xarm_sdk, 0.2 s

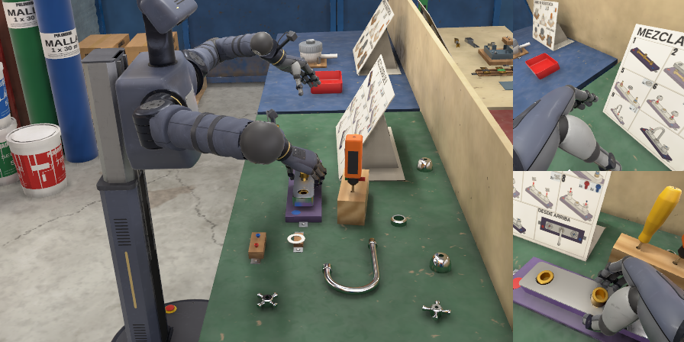R 426 -31 50, 1 44 -90, 100 -2 0, 51, tips 15 13 125, 21 78 125, 4 79 125, -13 78 121, -27 77 109. L 449 349 189, 44 -25 -86, -48 -88 0, 96, tips 15 12 123, 21 -106 124, 4 -106 125, -13 -107 122, -28 -104 102. Base. Camera 417 -1622 838, -7 90 -43, 100 5 -6
right.set_servo_cartesian([426.5, -30.6, 49.7, -179.9, -26.3, 89.0])
right.set_gripper_position(449)
right.move_thumb(14.8, 12.8, 124.5)
right.move_index(20.8, 78.3, 125.4)
right.move_middle(4.0, 78.7, 125.5)
right.move_ring(-12.7, 78.4, 121.3)
right.move_little(-27.5, 77.3, 108.7)
left.set_servo_cartesian([449.3, 348.9, 189.3, 179.7, -30.1, -28.7])
left.set_gripper_position(850)
left.move_thumb(15.1, 12.0, 123.1)
left.move_index(21.1, -105.6, 124.2)
left.move_middle(4.0, -106.2, 125.3)
left.move_ring(-12.6, -106.9, 121.5)
left.move_little(-28.1, -104.4, 102.2)
base.move(0.0, 0.0, 0.0)

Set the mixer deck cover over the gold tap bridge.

right.set_servo_cartesian([426.6, -30.5, 48.4, -179.9, -26.3, 88.9])
right.set_gripper_position(314)
right.move_thumb(14.7, 35.1, 121.3)
right.move_index(20.7, 65.4, 123.5)
right.move_middle(4.3, 73.8, 124.6)
right.move_ring(-12.1, 74.9, 121.0)
right.move_little(-27.6, 74.9, 108.8)
left.set_servo_cartesian([449.3, 349.0, 189.1, 179.7, -30.1, -28.6])
